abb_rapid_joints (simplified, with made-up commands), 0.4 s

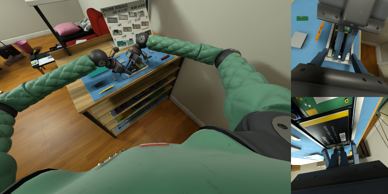R joints 70 42 -76 107 -68 68 -58, 684 -19 47, -29 64 -71, -91 -41 0, 8. L joints 62 42 -70 121 65 -58 10, 684 -19 39, 28 -62 -73, -91 -41 0, 75. Torso joints 579. Base. Camera 130 -18 506, 54 -13 -83, -24 -97 0
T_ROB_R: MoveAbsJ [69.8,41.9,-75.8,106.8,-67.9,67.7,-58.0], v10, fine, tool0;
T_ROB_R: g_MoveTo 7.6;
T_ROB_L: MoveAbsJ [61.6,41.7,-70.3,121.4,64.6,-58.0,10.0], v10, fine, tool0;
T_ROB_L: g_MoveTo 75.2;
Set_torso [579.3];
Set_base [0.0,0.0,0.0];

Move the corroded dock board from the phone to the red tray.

T_ROB_R: MoveAbsJ [70.0,41.9,-75.7,106.8,-67.7,67.9,-57.9], v10, fine, tool0;
T_ROB_R: g_MoveTo 7.3;
T_ROB_L: MoveAbsJ [61.5,41.5,-70.8,121.1,64.5,-58.4,9.8], v10, fine, tool0;
T_ROB_L: g_MoveTo 69.7;
Set_base [0.1,0.0,0.0];
